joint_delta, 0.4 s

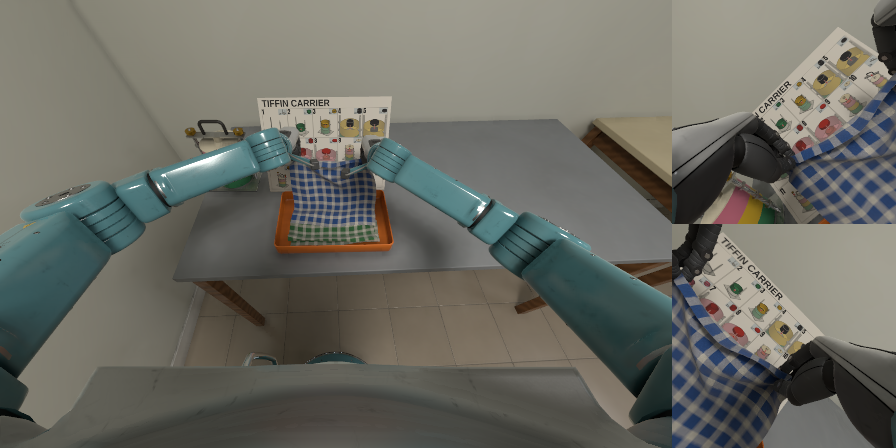R joints 59 19 -62 83 6 -64 61, 648 -87 172, 34 0 -94, 94 1 34, 0, tips 17 49 121, 23 56 126, 4 50 123. L joints 70 26 -77 86 15 -63 71, 652 116 193, 34 1 -94, -94 -1 -34, 0, tips 17 -47 122, 22 -58 127, 5 -49 123. Torso joints 346. Base. Head 0 55. Camera 127 0 611, 57 0 -82, 0 -100 0

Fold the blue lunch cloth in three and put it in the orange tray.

R475516497545481481515500t502520489i496480490m500494497 L486519488548481478528500t502478488i497524489m500504498 B500500500 E500500
